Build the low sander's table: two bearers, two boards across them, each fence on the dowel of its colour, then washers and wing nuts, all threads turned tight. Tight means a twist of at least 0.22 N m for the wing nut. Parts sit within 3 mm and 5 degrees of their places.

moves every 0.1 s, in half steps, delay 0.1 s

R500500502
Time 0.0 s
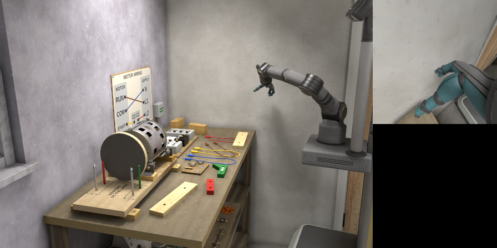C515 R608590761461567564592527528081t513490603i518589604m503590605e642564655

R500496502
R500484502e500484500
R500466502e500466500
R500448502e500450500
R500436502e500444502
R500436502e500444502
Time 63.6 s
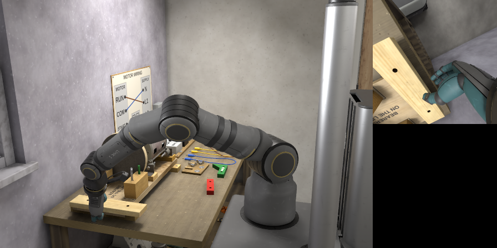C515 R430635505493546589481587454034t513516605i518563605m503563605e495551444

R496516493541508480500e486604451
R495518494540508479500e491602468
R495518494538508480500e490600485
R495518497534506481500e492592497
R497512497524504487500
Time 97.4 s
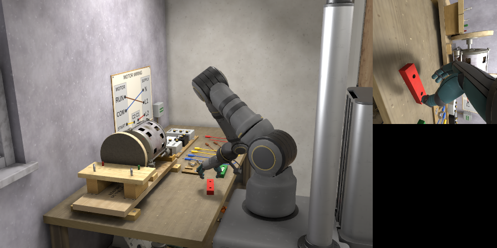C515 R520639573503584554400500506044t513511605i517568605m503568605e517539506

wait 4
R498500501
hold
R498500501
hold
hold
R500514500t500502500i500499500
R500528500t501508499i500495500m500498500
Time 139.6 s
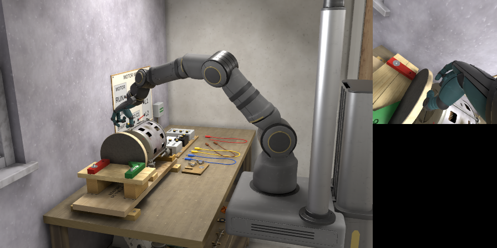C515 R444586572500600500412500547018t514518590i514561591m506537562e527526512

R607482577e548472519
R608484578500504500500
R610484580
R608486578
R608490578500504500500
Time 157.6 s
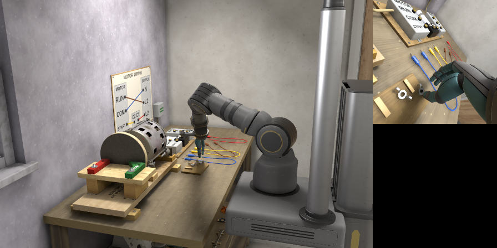C515 R513638635500600500516500599026t513520605i518558606m504558605e516556538

R497540497
R499542498
R499536498
R500530500
R500518500
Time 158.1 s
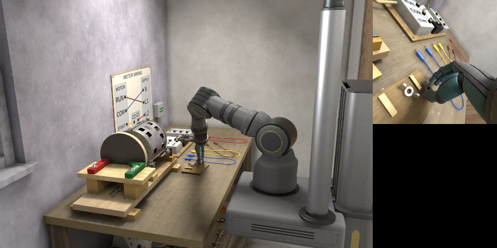C515 R512646634500600500516500599026t513520605i518558606m504558605e515560540

hold
hold
Rt500503500i499496500m500497500
Rt500505500i499494500m500495500
Rt500505500i500494500m500495500
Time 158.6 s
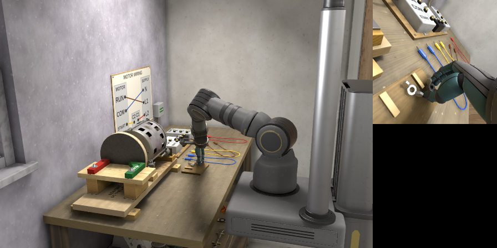C515 R512648634500600500516500599021t513522605i518556606m504556605e515561540

Rt500505500i500500499m500495500
Rt500505500m500495500
Rt500505500m500495500
Rt500506500m500495500
Rt500505498i500498500m500499499
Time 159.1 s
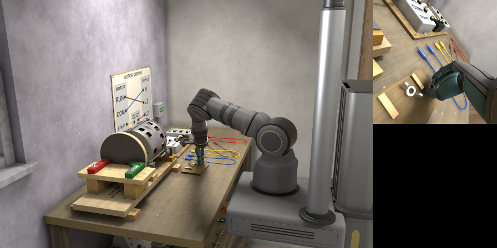C515 R512647634500600500516500599013t513527605i518556605m504550606e515561540

R500502500t501512496i500493499m500497498
Rt501517493i500489497m500494497
Rt500514495i500492498
Rt500514495i499492498m500492497
Rt499510496i499494498m501493497
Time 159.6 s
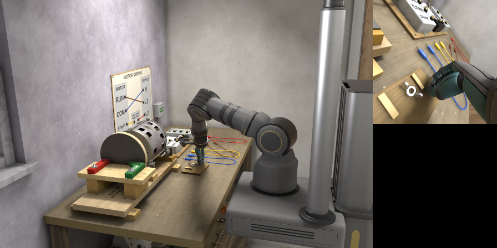C515 R512648634500600500516500599008t514531604i518553605m503550605e515561540

hold
hold
Rt499512496
R500496500
R500480500500498500500
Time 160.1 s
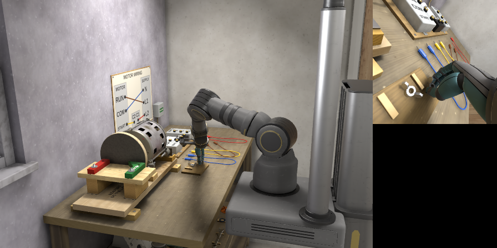C515 R512648634500600500516500599009t514530604i518552604m504550605e515561540

R497458497
R489434488500492500500
R478420474500484500500
R466406458499476498500
R456398443499468498500
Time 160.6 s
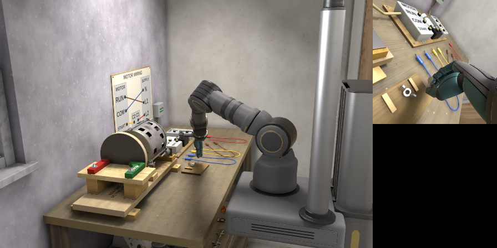C515 R509634630500600500508500600009t514530604i518552604m504550605e517550535

R452394436499464498500i500494498
R449392433498462501500t499514495i500493498
R448392434498462501500t500516494i500492497m500493497
R448392434499462498500t500517493i499491497e541434440
R449392436499462498500m500492496e541444443
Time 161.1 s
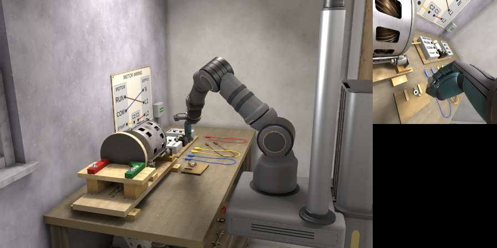C515 R498611616500600500480500598008t513530604i518552604m503550605e525531522

R448392434499462498500
R448392434498462501500
R448392434498462501500
R448394434499462498500
R445396434499462498500
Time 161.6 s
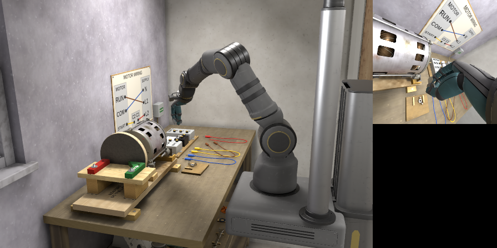C515 R488590603500600500455500589008t514531604i518552604m503550605e533523514

R435408429499464498500
R424420426498464501500
R412444420500466500500t499513496i500493498m501493497
R402464418500468500500t498510497i500494499m501494498
R395484416500470500500i500494498
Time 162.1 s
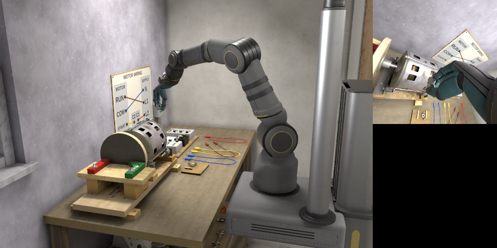C515 R470571585501600500431501572009t513530604i518552605m503550605e539519508

R392494416498472501500t499511496
R391502418498472501500i499495498
R392508419499470498500
R393524423500466500500t500512496m500493497
R397542431500462500500t500513495i500494498m500493496
